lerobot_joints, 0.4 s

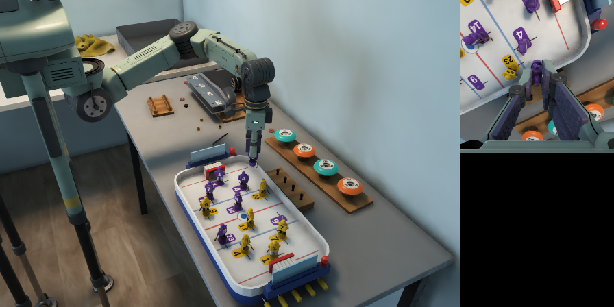R joints -12 109 86 97 -109 -92 -57, 625 -316 925, -1 1 -100, 47 88 0, 12. Torso joints 612. Base. Camera 145 -1158 1608, 35 73 -59, 90 -43 0
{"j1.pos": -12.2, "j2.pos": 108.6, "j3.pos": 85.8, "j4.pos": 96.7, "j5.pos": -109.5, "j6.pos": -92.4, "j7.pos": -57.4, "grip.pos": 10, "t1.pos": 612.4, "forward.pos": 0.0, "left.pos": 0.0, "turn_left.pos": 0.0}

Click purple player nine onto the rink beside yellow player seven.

{"j1.pos": 4.8, "j2.pos": 108.1, "j3.pos": 89.9, "j4.pos": 80.3, "j5.pos": -108.0, "j6.pos": -93.2, "j7.pos": -57.5, "grip.pos": 0, "t1.pos": 613.0, "forward.pos": 0.0, "left.pos": 0.0, "turn_left.pos": 0.0}
